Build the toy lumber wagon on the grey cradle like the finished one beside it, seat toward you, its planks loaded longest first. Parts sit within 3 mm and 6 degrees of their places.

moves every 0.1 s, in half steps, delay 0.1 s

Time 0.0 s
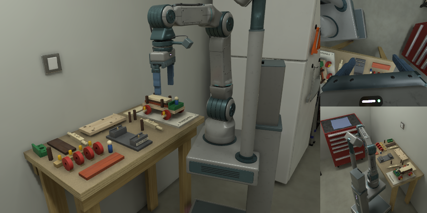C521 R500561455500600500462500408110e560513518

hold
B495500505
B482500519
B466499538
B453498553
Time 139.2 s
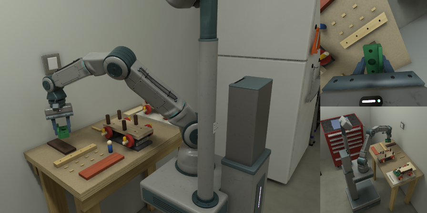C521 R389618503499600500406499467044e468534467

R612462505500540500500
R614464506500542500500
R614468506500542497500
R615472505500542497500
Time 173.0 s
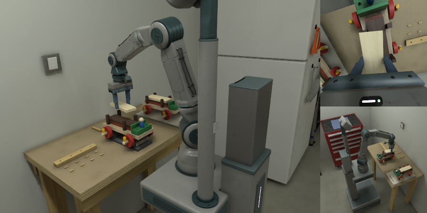C521 R448606532500600500428500430055e506515474

R499524462499482502500
R499518483500492500500
hold
R500502500
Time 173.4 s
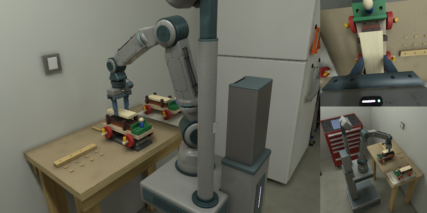C521 R448609526500600500435500424055e508515473

R502500501
hold
R500502500
R500508500
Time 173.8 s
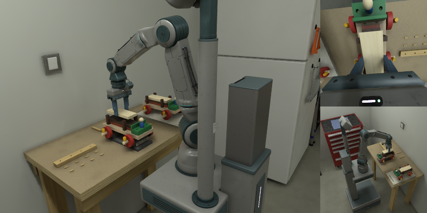C521 R448610527499600500435500424055e508515473

R500516500
R502520501
R502524501
R499524502
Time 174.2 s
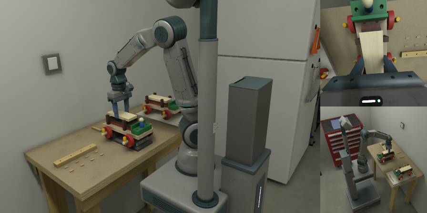C521 R448614527500600500435500424055e506515473

R500520500
R500514500
R500508500
hold
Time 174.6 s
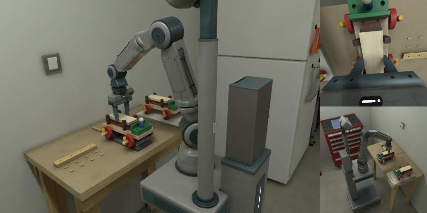C521 R448617527500600500435500424055e504516473

R500500500
R500500500500500500500
hold
R500500500500500500540
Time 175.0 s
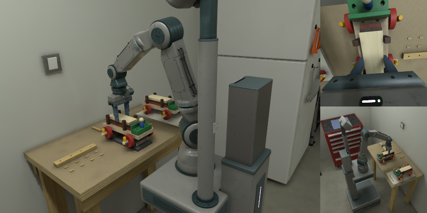C521 R448617527500600500435500424055e504516473

R500500500500500500540
R500500500500500500540
R500500500500500500519
hold
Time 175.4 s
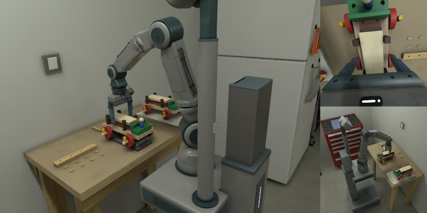C521 R448617527500600500435500424110e504516473

hold
R500494500
R500484500
R500462500
R502440501
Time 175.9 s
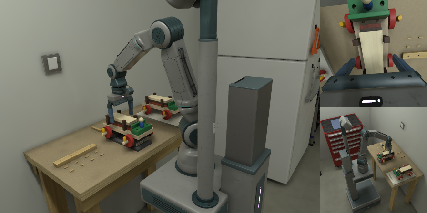C521 R448615527500600500435500424110e506515473

R500418500
R500404500
R500404500
R500412500
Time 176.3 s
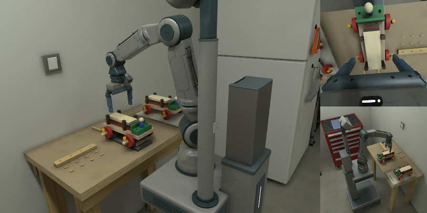C521 R448597527499600500435500424110e515514474

R500430500
R500452500
R500476500
hold
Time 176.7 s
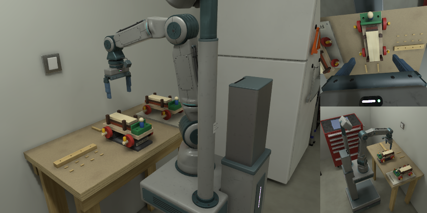C521 R448584527499600500435500424110e517513474

hold
hold
hold
hold
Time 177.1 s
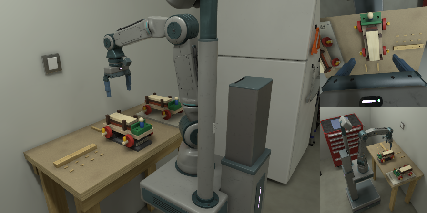C521 R448584527500600500435500424110e517514474

hold
hold
hold
hold
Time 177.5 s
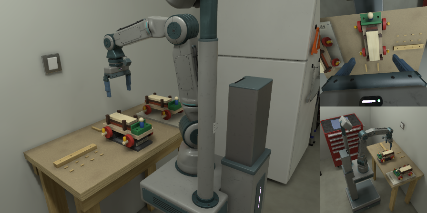C521 R448584527500600500435500424110e517514474

done
